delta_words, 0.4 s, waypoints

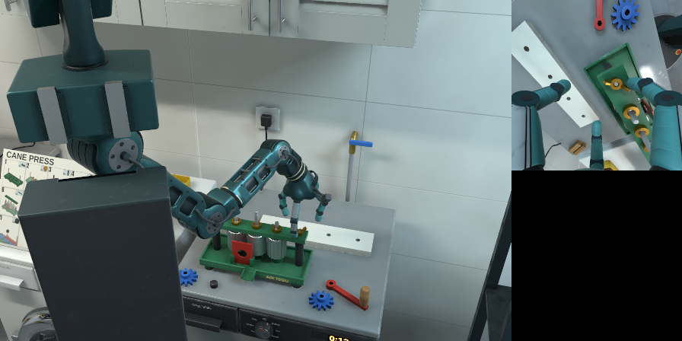R 109 918 1179, 0 100 0, -97 0 -22, 94, tips 0 -53 152, 52 30 153, -46 26 152. Base. Camera 1929, -1 54 84, 100 2 0

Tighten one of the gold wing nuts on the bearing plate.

R left 2 away 19 tipaway 0 close 4t500500500i495497499m500500500 B500500500
